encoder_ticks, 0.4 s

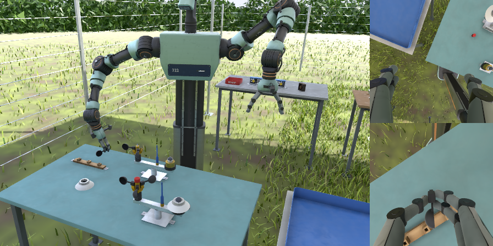R joints -47 61 91 75 -55 -48, 144 -490 87, -18 21 -96, 77 64 -1, 6, tips 0 -12 145, 12 13 147, -12 8 147. L joints -21 136 122 121 -49 119, 411 361 452, 0 0 -100, 0 -100 0, 126, tips 0 75 145, 12 -74 147, -12 -74 147. Torso joints 929. Base. Camera 1724 59 885, -93 -4 -36, -5 100 2
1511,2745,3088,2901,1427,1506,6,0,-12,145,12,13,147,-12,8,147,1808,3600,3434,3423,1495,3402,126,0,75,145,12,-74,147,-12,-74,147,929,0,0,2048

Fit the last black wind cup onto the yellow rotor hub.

1506,2660,3265,2780,1282,2021,0,0,5,138,12,0,141,-12,-4,141,1807,3601,3433,3424,1496,3401,126,0,75,145,12,-74,147,-12,-74,147,929,0,0,2048
